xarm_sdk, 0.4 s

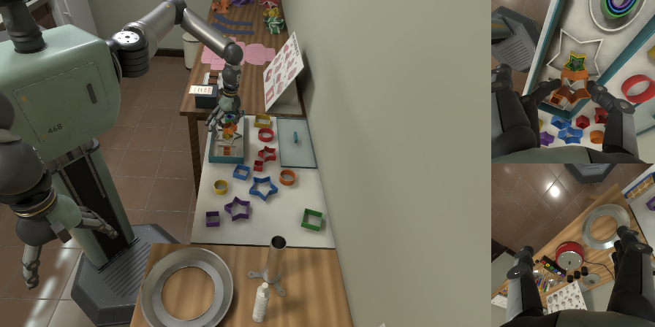R 439 -205 355, 0 0 -100, 0 100 0, 126, tips 0 -75 145, 23 74 147, 0 74 147, -23 74 147. L 183 567 93, -1 -6 -100, 46 89 -5, 37, tips 0 29 145, 23 -93 137, 0 -25 146, -23 -93 136. Base. Camera 860 -241 896, -41 58 -70, 79 61 5
right.set_servo_cartesian([439.1, -204.7, 355.4, -179.9, -0.1, 180.0])
right.set_gripper_position(850)
right.move_thumb(0.0, -75.3, 145.1)
right.move_index(23.0, 73.6, 146.7)
right.move_middle(0.0, 73.6, 146.7)
right.move_ring(-23.0, 73.6, 146.7)
left.set_servo_cartesian([183.1, 567.3, 93.3, -176.9, 1.0, 152.5])
left.set_gripper_position(249)
left.move_thumb(0.0, 29.3, 144.8)
left.move_index(23.0, -93.0, 136.6)
left.move_middle(0.0, -25.4, 146.4)
left.move_ring(-23.0, -93.3, 136.3)
base.move(0.0, 0.0, 0.0)

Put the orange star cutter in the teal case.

right.set_servo_cartesian([439.6, -204.5, 355.4, -180.0, 0.0, 180.0])
left.set_servo_cartesian([161.9, 580.2, 82.7, -176.9, 0.8, 145.7])
left.set_gripper_position(148)
left.move_thumb(0.0, 27.1, 144.2)
left.move_index(23.0, -93.0, 136.7)
left.move_middle(0.0, -21.4, 145.2)
left.move_ring(-23.0, -93.4, 136.2)
